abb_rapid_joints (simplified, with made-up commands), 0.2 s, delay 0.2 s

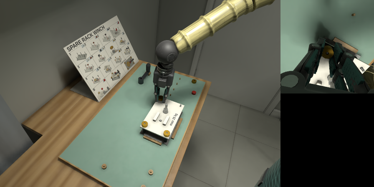R joints 132 30 46 113 -61 -61 123, 662 -93 88, 0 0 -100, -88 -48 0, 21. Torso joints 521. Camera 308 439 701, 49 -54 -69, -73 -69 2
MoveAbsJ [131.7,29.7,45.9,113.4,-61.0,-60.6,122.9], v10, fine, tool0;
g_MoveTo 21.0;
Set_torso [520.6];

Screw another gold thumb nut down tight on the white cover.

MoveAbsJ [134.8,27.0,41.9,113.6,-57.3,-57.3,147.8], v80, fine, tool0;
g_MoveTo 12.4;
